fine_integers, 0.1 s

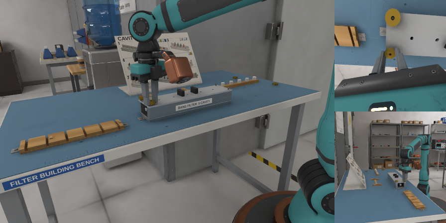R 276 513 75, 0 0 -100, 60 -80 0, 25. Camera -412 554 295, 93 -13 -36, -15 -99 -4
27594,51257,7536,-29818,-9854,30,2490

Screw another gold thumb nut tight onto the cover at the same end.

27647,51252,7506,-31156,-3987,44,0
